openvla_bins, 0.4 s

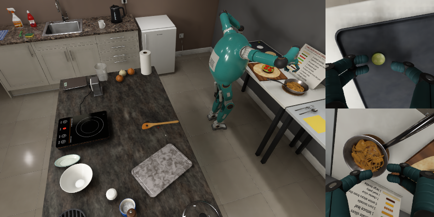R 1212 -351 1963, 20 73 65, -72 -34 60, 26, tips 0 -22 129, 12 21 131, -12 21 131. L 958 -808 2689, 0 72 69, 100 -6 5, 41, tips 0 30 130, 12 -29 131, -12 -28 131. Base. Camera 2151, 0 -72 -69

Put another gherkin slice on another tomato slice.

128 128 128 128 128 128 52 128 128 128 128 128 128 128 128 128 128 137 136 128 128 128 83 128 128 128 128 128 128 128 127 128 128 128 128
